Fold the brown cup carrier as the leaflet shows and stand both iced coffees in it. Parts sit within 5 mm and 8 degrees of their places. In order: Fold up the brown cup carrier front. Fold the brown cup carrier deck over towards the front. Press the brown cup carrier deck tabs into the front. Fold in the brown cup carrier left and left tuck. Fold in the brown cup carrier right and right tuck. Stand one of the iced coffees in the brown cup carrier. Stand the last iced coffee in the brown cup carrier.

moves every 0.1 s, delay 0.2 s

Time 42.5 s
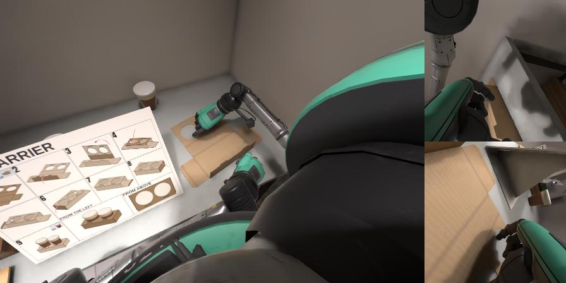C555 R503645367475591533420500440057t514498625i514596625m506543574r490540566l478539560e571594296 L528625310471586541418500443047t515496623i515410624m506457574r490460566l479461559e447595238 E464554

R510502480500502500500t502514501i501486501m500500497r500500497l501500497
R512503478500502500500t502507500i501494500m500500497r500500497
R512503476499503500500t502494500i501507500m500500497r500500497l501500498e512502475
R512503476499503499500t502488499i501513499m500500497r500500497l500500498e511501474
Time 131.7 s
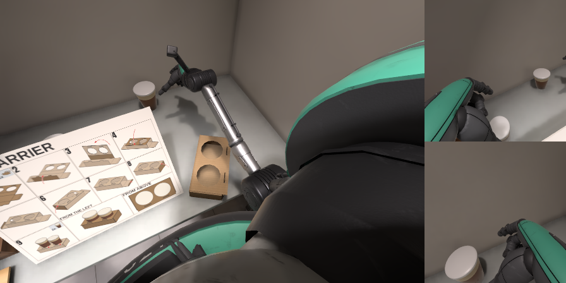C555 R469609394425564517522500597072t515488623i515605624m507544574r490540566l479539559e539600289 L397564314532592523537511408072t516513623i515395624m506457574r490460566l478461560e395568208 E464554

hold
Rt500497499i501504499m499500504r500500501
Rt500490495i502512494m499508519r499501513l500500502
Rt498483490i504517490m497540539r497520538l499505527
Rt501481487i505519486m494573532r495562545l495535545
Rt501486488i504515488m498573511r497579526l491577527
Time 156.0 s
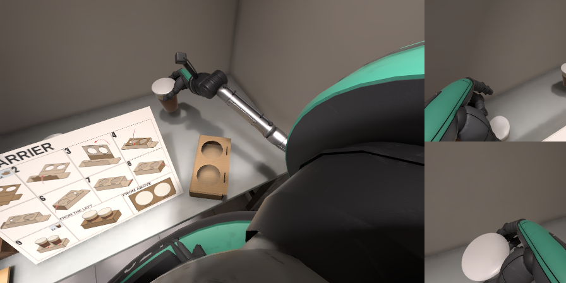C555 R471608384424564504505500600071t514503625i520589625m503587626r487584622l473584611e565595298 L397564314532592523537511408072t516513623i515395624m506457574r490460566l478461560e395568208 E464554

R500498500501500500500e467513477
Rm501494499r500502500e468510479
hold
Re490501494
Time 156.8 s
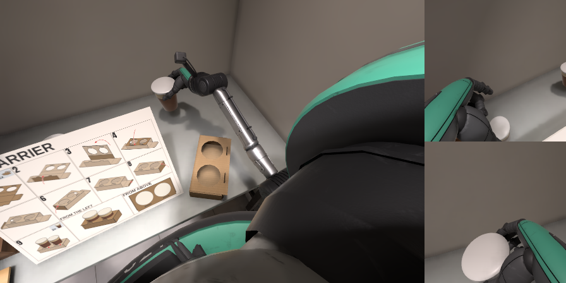C555 R471608384424565504505500600071t514503625i521589625m504587625r488582622l473583611e549601288 L397564314532592523537511408072t516513623i515395624m506457574r490460566l478461560e395568208 E464554

hold
hold
R516496486500497501500r500498500l499504498e525500495
R532494472499494502500e544500485
R542493464499492503500 L501499499
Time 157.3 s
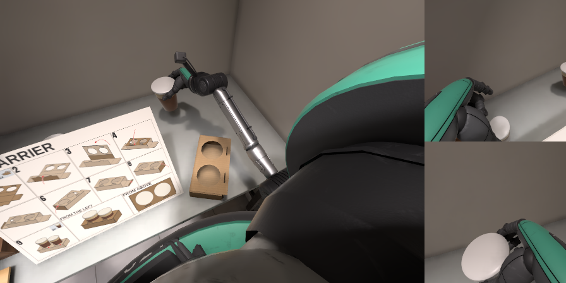C555 R471608383424564504505500600071t515503625i520589626m504587625r487584622l473583611e552601287 L397564314532592523537511408072t516513623i515395624m506457574r490460566l478461560e395568208 E464554

R541492463499492503500r500502500
R539493463499491503500
R537494462499491503500
R536495461499491503500t502525499r500498500
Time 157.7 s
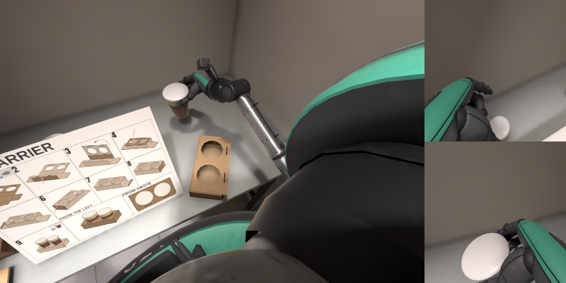C555 R486605369422562496495501600071t515503625i520589626m504587625r487583622l473583611e572599277 L397564314532592523537511408072t516513623i515395624m506457574r490460566l478461560e395568208 E464554

R536496460498491503500
R535496459498491503500e533478464
R534498460499491503500r500502500e527477462
R531505464499492503500
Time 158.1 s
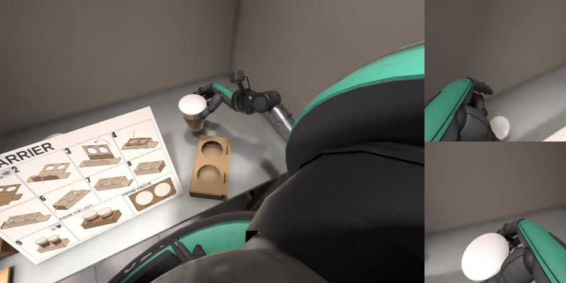C555 R500603353421559485483501598071t514503625i520589626m504587625r487582622l473583611e588591263 L397564314532592523537511408072t516513623i515395624m506457574r490460566l478461560e395568208 E464554

R526511470499493502500
R516509482m500494500r500498500
R506504493
R501500499
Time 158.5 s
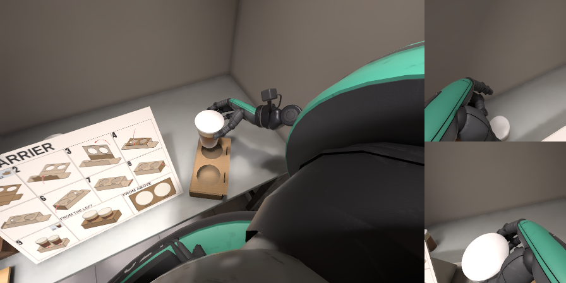C555 R512605339421557477473501596071t514503625i520589626m504587625r487584622l473584611e593584251 L397564314532592523537511408072t516513623i515395624m506457574r490460566l478461560e395568208 E464554

Ri500482499r500502500
hold
hold
Rr500498500
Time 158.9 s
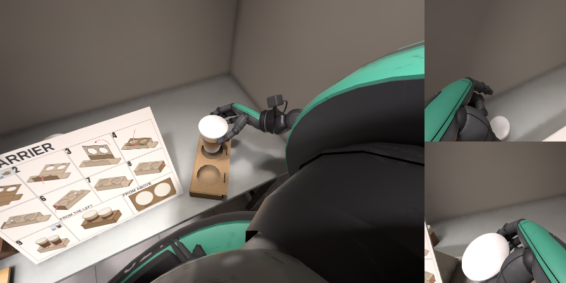C555 R512606338421556476472502596071t514503625i520589626m503587626r487584622l473584611e594584250 L397564314532592523537511408072t516513623i515395624m506457574r490460566l478461560e395568208 E464554

hold
hold
Rt504525499r500502500
hold
hold
Rt503525499r500498500
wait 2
Rr500502500
hold
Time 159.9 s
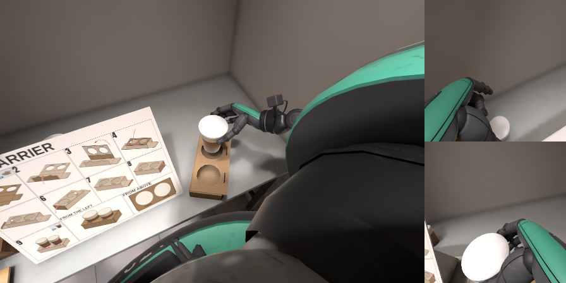C555 R512606338421556476472502596071t514503625i520589626m503587626r487583622l473584611e594584251 L397564314532592523537511408072t516513623i515395624m506457574r490460566l478461560e395568208 E464554

hold
Rr500498500
hold
hold
Rr500502500
hold
hold
Rt502525499r500498500
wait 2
Rr500502500
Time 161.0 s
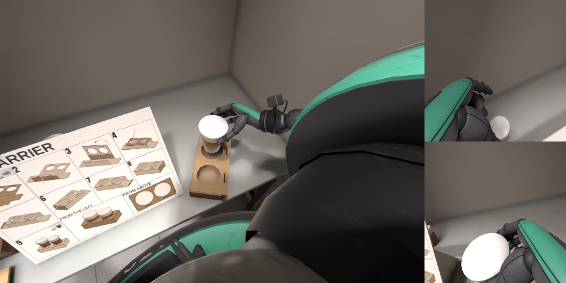C555 R512606338421556476472502596070t514503625i520589626m503587626r487582622l473585610e594584251 L397564314532592523537511408072t516513623i515395624m506457574r490460566l478461560e395568208 E464554

hold
hold
Rr500498500
hold
hold
Rt504525499r500502500l500502499
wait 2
Rr500498500
hold
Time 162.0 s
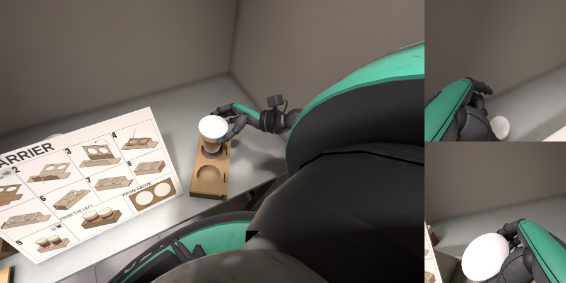C555 R512606338421556476472502596071t514503625i520589626m503587626r487582622l474583611e594584251 L397564314532592523537511408072t516513623i515395624m506457574r490460566l478461560e395568208 E464554

hold
Rt503525499r500502500
hold
hold
Rr500498500
hold
hold
Rr500502500
hold
hold
Rr500498500
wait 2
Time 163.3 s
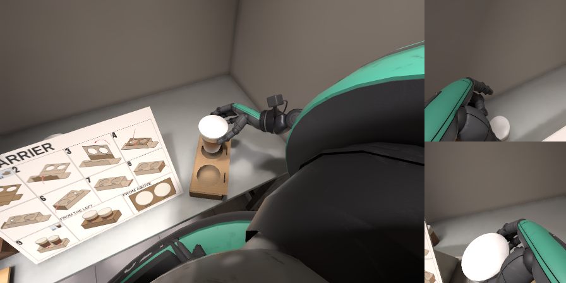C555 R512606338421556476472502596071t514503625i520589626m503587626r487582622l474584611e594584251 L397564314532592523537511408072t516513623i515395624m506457574r490460566l478461560e395568208 E464554

Rr500502500
hold
hold
Rr500498500
hold
hold
Rr500502500
hold
hold
Rt502525499r500498500
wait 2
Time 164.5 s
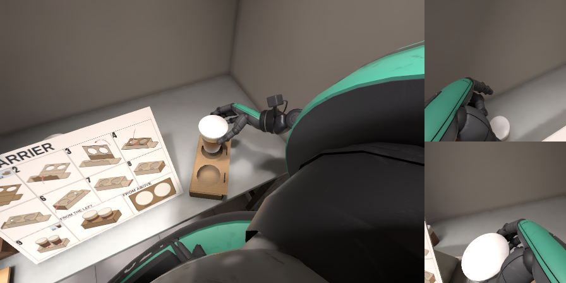C555 R512606338421556476472502596070t513503625i520589626m503587626r487582622l473584611e594584251 L397564314532592523537511408072t516513623i515395624m506457574r490460566l478461560e395568208 E464554

Rt503525499r500502500
hold
R500506499
R500515498501500500500r500498500
R499523497
R499525498501500499500
R499524499502500499500t504525499r500502500l499502499
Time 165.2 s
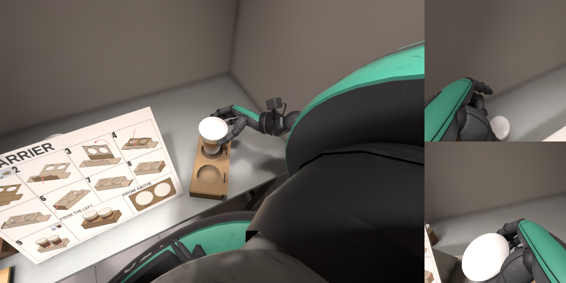C555 R512610338421557476472501596070t513503625i520589626m503587626r487583622l473584610e592585249 L397564314532592523537511408072t516513623i515395624m506457574r490460566l478461560e395568208 E464554

R499522499502500499500
R499519498502500499500
R499515498r500498500
R500510499
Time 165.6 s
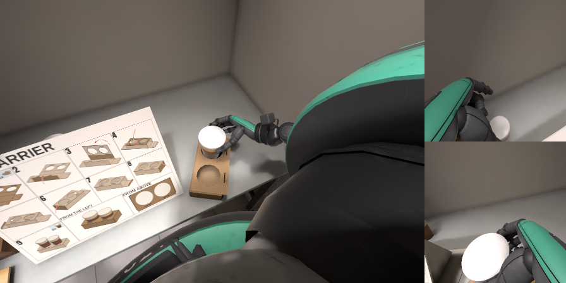C555 R512620337422558477472499596071t514503625i520589626m503587626r487584622l473583611e590586248 L397564314532592523537511408072t516513623i515395624m506457574r490460566l478461560e395568208 E464554

R500506500
R501504500m500494499r500502500l499504498
hold
R500501500
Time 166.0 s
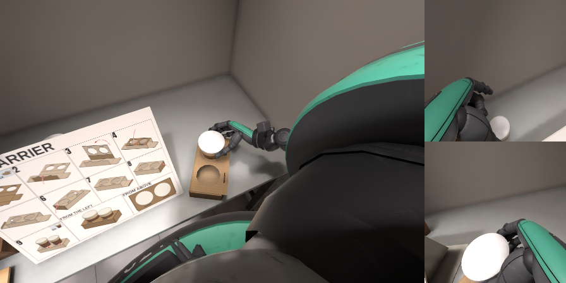C555 R512624337422559478472499596071t514503625i520589626m503587626r487582622l473583611e589586248 L397564314532592523537511408072t516513623i515395624m506457574r490460566l478461560e395568208 E464554

R500500500r500498500
hold
hold
Rr500502500
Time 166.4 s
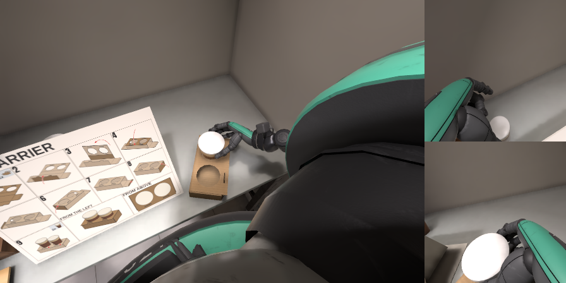C555 R512625337422559478472499596070t514503625i520589626m503586626r487582622l473583611e589587248 L397564314532592523537511408072t516513623i515395624m506457574r490460566l478461560e395568208 E464554

Rt502521500i500485500m500495500r500502500l499503499
Rt501509500i500494500m500498500r500501500l500501500
Rt500499500i500501500m500501500r500499500
Ri500501500m500501500r500499500
Rt501499500i500502500m500502500r500501500l500502499
Rt501499500i500502500m500502500r500503500l500503499
